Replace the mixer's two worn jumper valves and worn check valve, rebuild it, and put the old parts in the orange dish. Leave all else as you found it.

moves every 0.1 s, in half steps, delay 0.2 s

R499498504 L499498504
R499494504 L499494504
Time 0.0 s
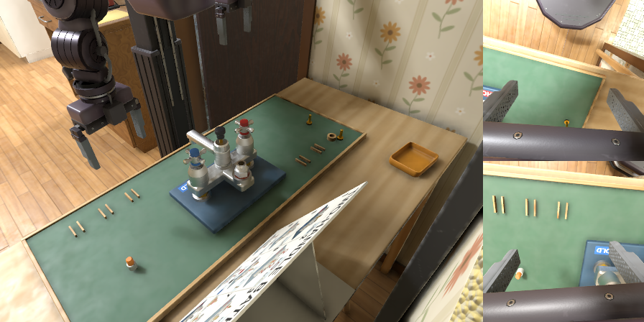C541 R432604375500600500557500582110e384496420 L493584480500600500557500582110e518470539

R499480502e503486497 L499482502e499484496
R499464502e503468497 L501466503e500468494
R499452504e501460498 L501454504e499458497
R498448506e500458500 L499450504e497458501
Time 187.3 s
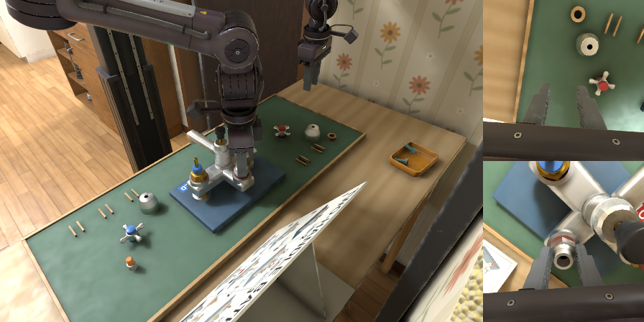C541 R496621377500600500484500599029e426526373 L545610449500600500442500419032e542507515

R495500502500392500500
R495500502500392500500
R495500502500390500500
R495500502500390500500
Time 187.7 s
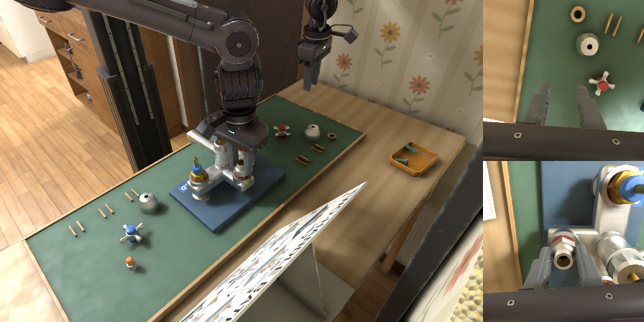C541 R496621377500600500416500554029e428520373 L545610449500600500442500419032e542507515

R495500502500392500500e519468513
R495500502500392500500
R495500502500392500500
R495500502500392500500e511490510
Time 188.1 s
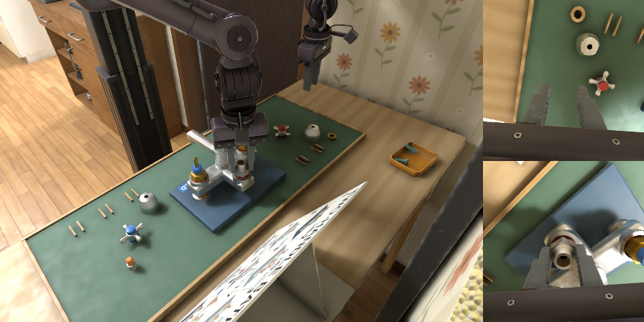C541 R496621377500600500403500474029e431513374 L545610449500600500442500419032e542507515

R495500502500392500500e507506505
R495500502500390500500e505508504
R495500502500390500500e507506505
R495500502500392500500e505508504
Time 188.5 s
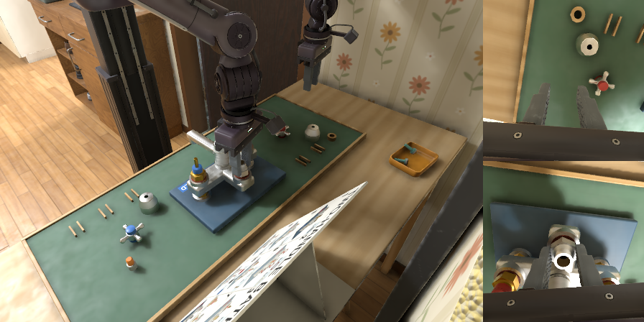C541 R496621377500600500455500411029e432509375 L545610448500600500442500419032e542507515

R495500502500392500500e506502506
R495502502500392500500e508502507
R495502502500392500500e507508505
R495502502500396500513e505508504
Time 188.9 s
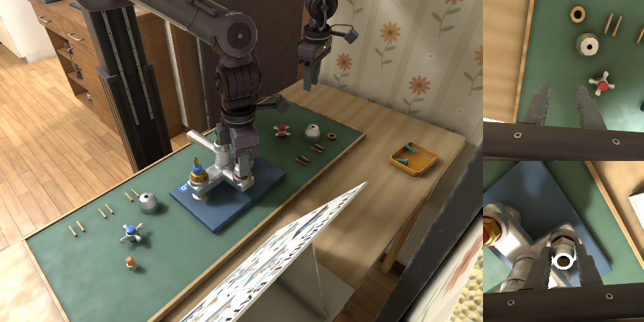C541 R496621377500600500526500403029e433509375 L545610449500600500442500419032e542507515

R495502502500414500500e505508504
R495502502500436500500
R496502501500466500500
hold
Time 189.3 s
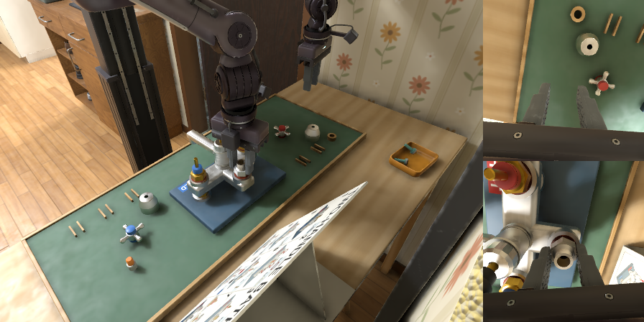C541 R495621377500600500588500453038e433509375 L545610449500600500442500419032e542507515

hold
hold
R497498501
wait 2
R497498501500546500500
R497498501500592500500
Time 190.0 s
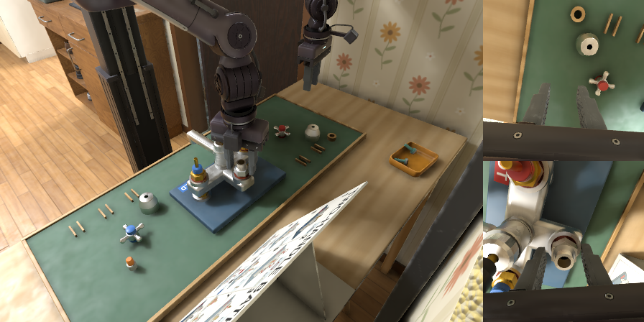C541 R496621377500600500592500461042e433509376 L545610449500600500442500419032e542507515

R494498500500606500500
R494498498498606499500
R496500501498606499500
R497500501500608500500
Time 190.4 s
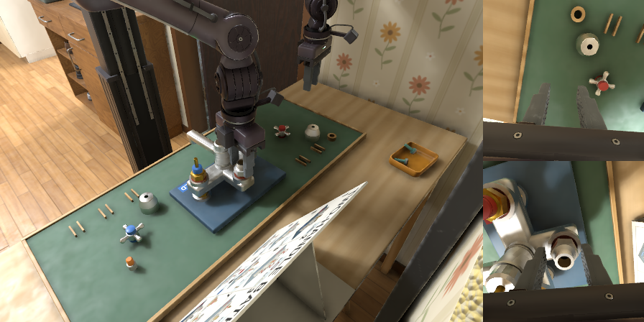C541 R496621377500600500549500413042e431513374 L545610449500600500442500419032e542507515

R497498501500606500500
R496498501500606500500
R496500501500606500500
R496500501500606500500
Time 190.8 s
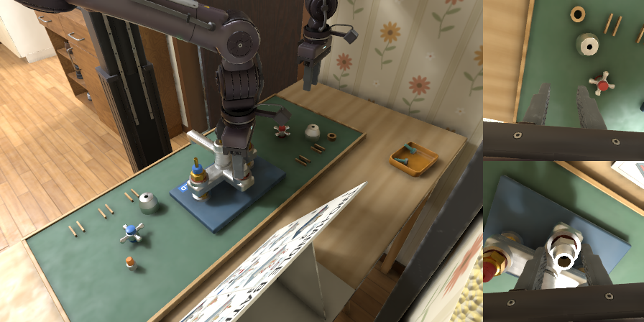C541 R496621377500600500469500405042e429520373 L545610449500600500442500419032e542507515

R497498501498608499500
R497498501498606499500
R496498501500606500500
R496500501500606500500
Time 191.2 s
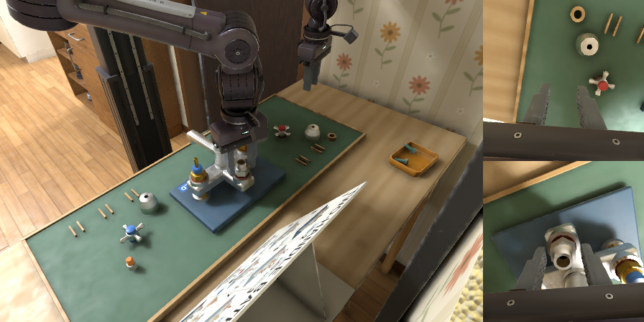C541 R496621377500600500414500449042e427526373 L545610449500600500442500419032e542507515

R497500501500606500500e504508508
R496498501500608500500e507496505
R497496501500608500500
R497498501500606500500e507498505
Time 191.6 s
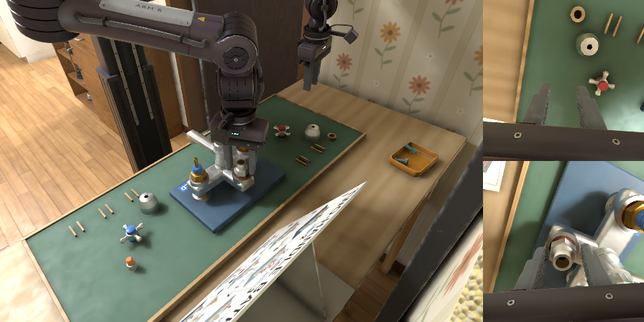C541 R496621377500600500408500539042e425530374 L545610449500600500442500419032e542507515

R496500501500606500500
R497498501498602499460e505498504
R496500501500584500460
R497496501500562500460e506502506
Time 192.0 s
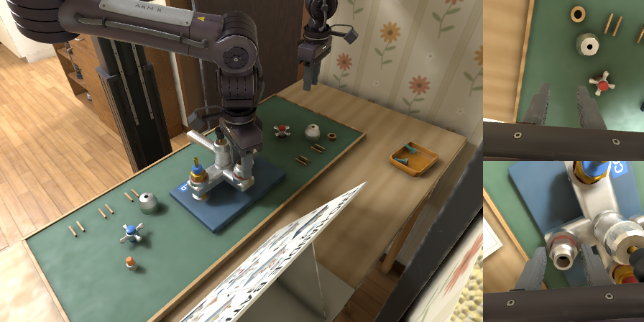C541 R496621377500600500466500594042e425531374 L545610449500600500442500419032e542507515

R496498501500534500500
R497498501500510500470
hold
hold
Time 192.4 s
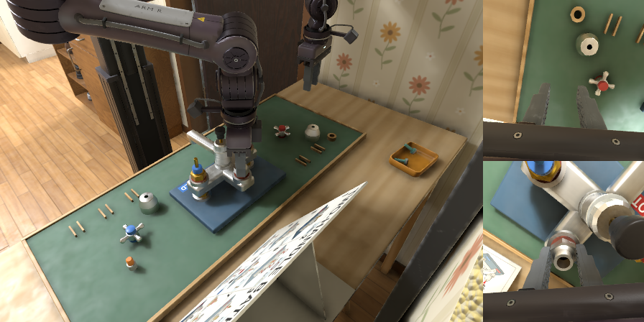C541 R496621377500600500504500600030e425531374 L545610449500600500442500419032e542507515

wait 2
R496496501500484500500
R496494501500464500500
R495494502500434500500e511478500
R497494503500410500500
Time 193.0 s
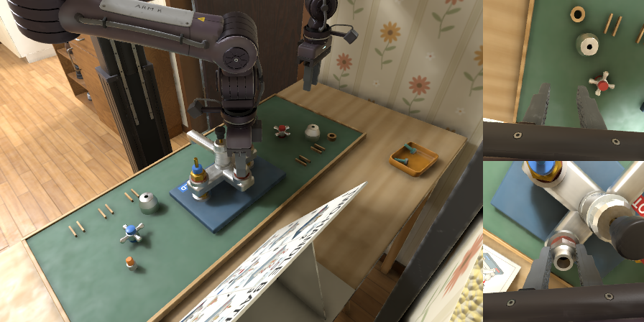C541 R496621377500600500499500600029e425530374 L545610449500600500442500419032e542507515

R497494503500398500500
R497494503500396500500
R497494503500396500500
R497494503500396500500
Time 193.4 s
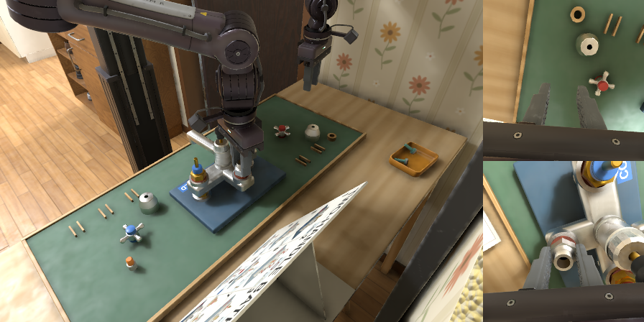C541 R496621377500600500441500580029e426526373 L545610448500600500442500419032e541507515

R495494502500396500500
R495494502500398500500e517470506
R495494502500396500500
R495494502500396500500
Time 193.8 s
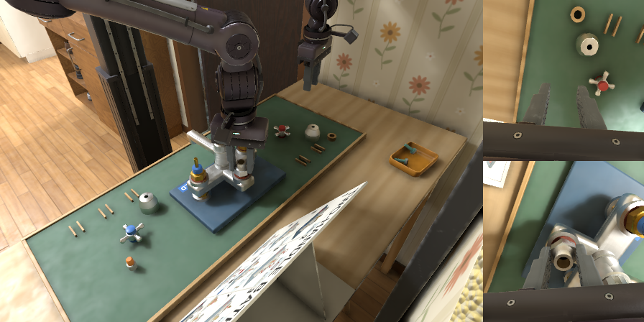C541 R496621377500600500401500513029e428521373 L545610449500600500442500419032e541507515

R495494502500396500500
R495494502500396500500
R495494502499396502500
R495494502499396502500
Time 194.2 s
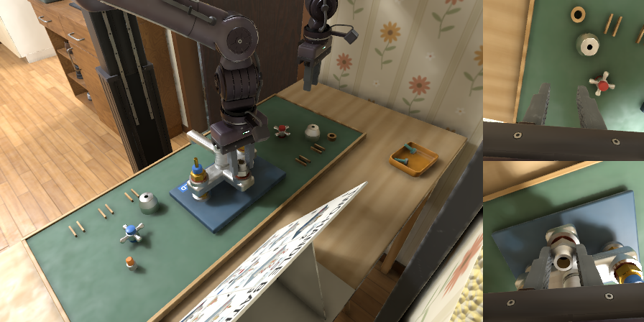C541 R496621377500600500422500438029e430514373 L545610449500600500442500418032e541507515

R495494502500396500500e514486509
R495494502500398500500e504498506
R493494502499396502500e506504506
R493494502500400500500e503504503
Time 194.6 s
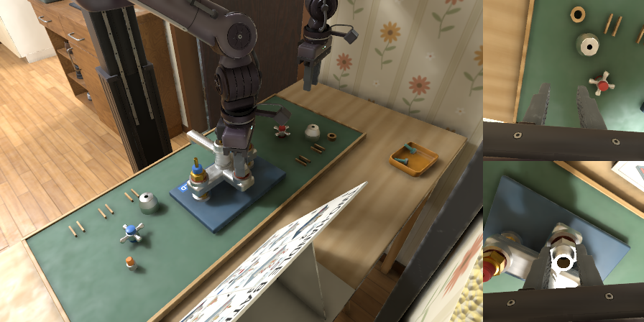C541 R496621377500600500491500400029e432509375 L545610449500600500442500419032e541507515

R493494502500418500500e505502504
R496498501499442502500e507508509
R498500499500468500500
hold
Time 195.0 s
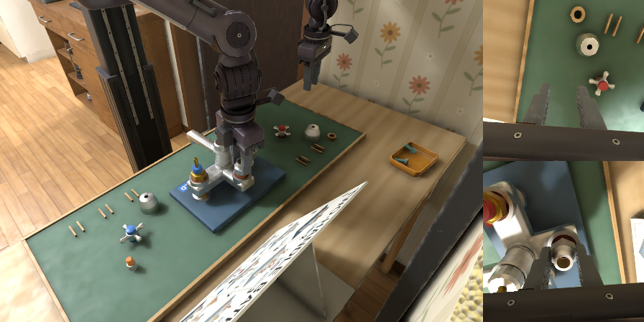C541 R495620377500600500560500420029e432509375 L545609449500600500442500419032e542506515

hold
hold
R496474501 L483498481
R491456495500502500500 L467498461
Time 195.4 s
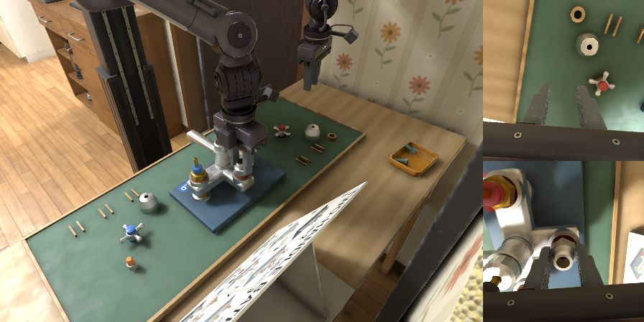C541 R496621377500600500570500429030e432509375 L545610448499600500442500419032e542507515

R474466472500506500500 L457498442
R455490446500512500500 L450498432
R444508430500514500500 L445498421
R439518426500516500500 L442500418
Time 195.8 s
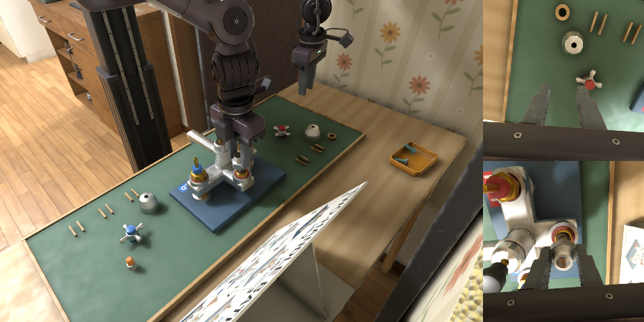C541 R493615375500600500569500428029e429505372 L539610441500600500442500419032e543507507

R440524428500518500500 L442500418e492504408
R442526429500518500500e454536473 L441500420e485504404
R440528428500518500500e456542474 L441502420
R440532430500520500500 L440502417
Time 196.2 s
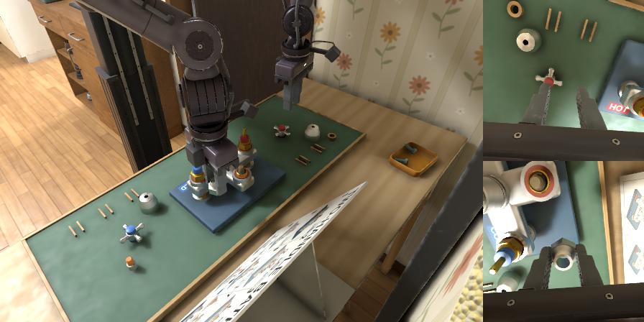C541 R483618360500600500561500420029e419506365 L529610425500600500442500419032e542509488

R445532432498520499500 L440502417
R450532438498518499500 L441504420
R455532446500518500500e482538498 L444506423
R462528453500518500500e489538500 L447506426
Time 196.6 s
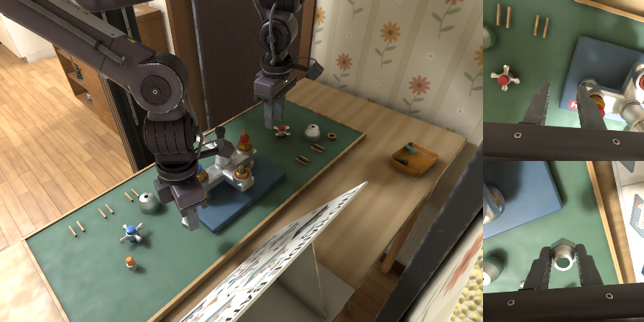C541 R469626342500600500547500411029e409513360 L514611404500600500442500418032e537511468

R466526463500518500500e497532503 L453508435
R474524472498516499500 L458508443
R483522483498514499500 L466508452498500499500
R489518490500512500500 L473510463
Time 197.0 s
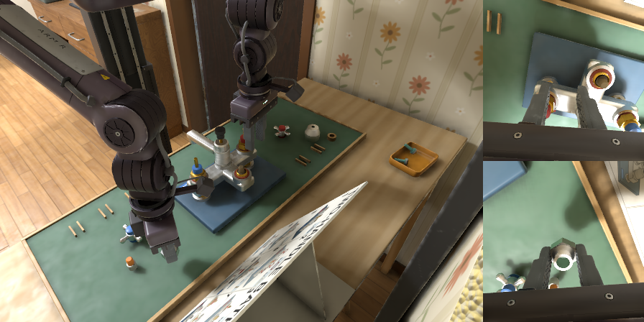C541 R460633331500600500534500406029e405519359 L502613387500600501442500418032e526514451

R495510496500508500500 L481514474
L488514485
L494508494
hold
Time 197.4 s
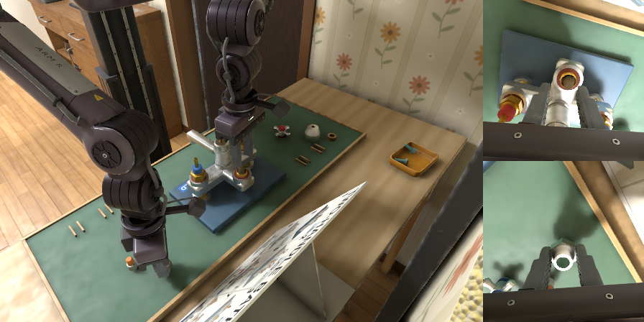C541 R457638327500600500525500403029e405523360 L496616378500600500442500418032e517517443

hold
hold
hold
hold
R501496504 L501498504
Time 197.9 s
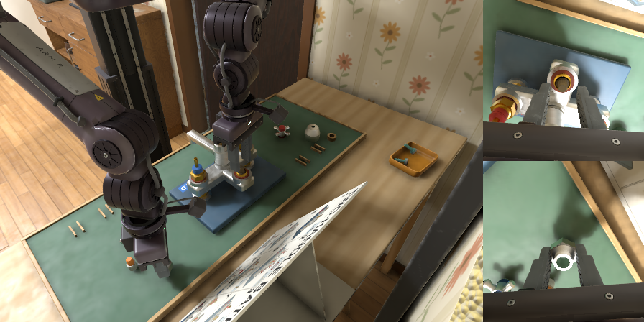C541 R457638327500600500525500403029e405523360 L495617377500600500442500418032e516518442

R502496505 L502498507
hold
hold
R499498504
hold
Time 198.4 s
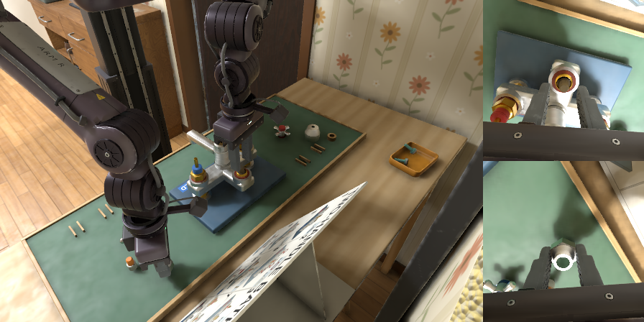C541 R458637328500600500525500403029e405523360 L496617377500600500442500418032e516518442

R499504504 L501506503
R499518504 L501518503
R499522504500500500516 L499524504500500500468
R499512504 L499516504
R499502504 L501506503
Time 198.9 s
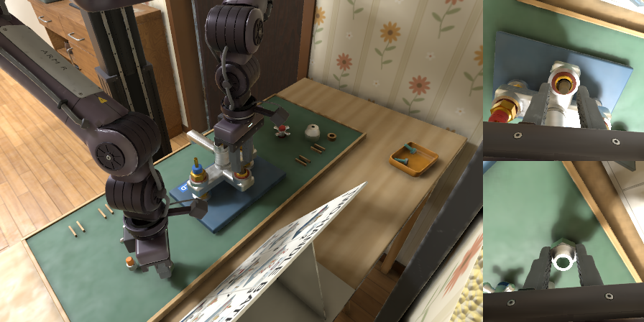C541 R458640328500600500525500403029e406525361 L496619377500600500442500418032e516519442

hold
hold
hold
hold
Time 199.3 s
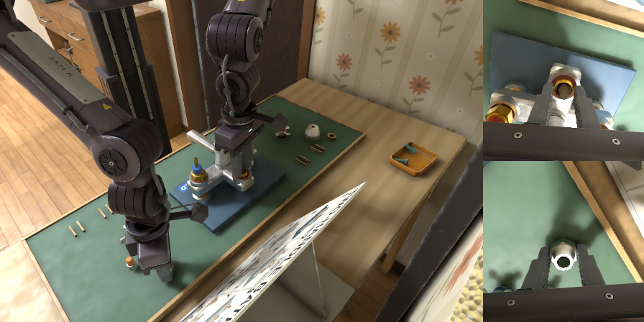C541 R458642328500600500525500403039e407526361 L496621377500600500442500418018e515520441

hold
hold
R499476504 L501474504
R497458503500500500487 L504452506
R483452505 L531454513
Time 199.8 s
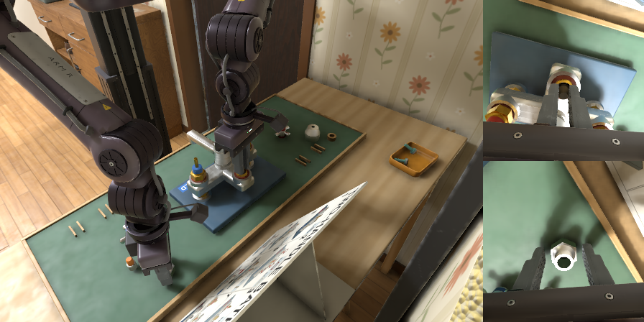C541 R458641328500600500525500403045e407526361 L496621377500600500442500418011e515520441

R465456509 L562470524
R454470511 L583484529
R449486512 L594496533e531486532
R451498513 L601502533
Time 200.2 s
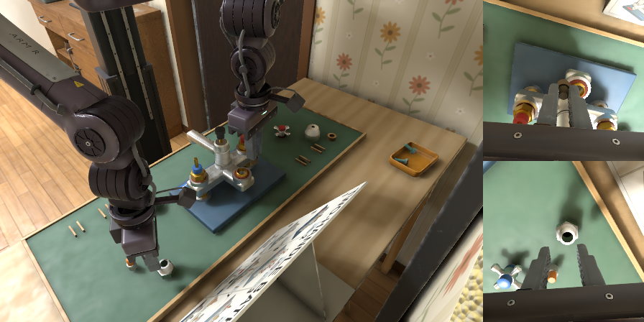C541 R453632329501600500525500403032e399519357 L505612380500600500442500418011e521515446

R458504511 L601502533
R470510508 L599506533
R481512506 L599508533498500495500
R490508503 L598510534493500489500
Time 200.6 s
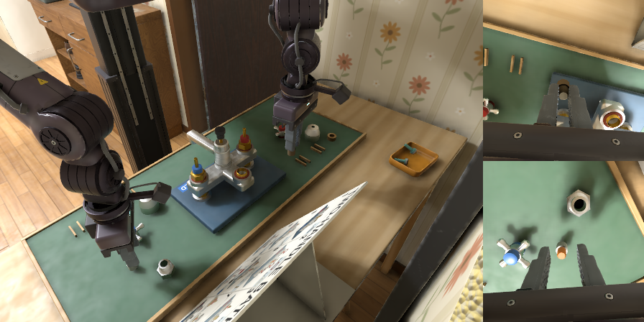C541 R443632331500600500525500403032e389516355 L527613387500600500442500418011e528513454

R497500503 L598510534490500486500
L598510534487500483500
L598510534484500480500
R499498502 L598512534483500477500
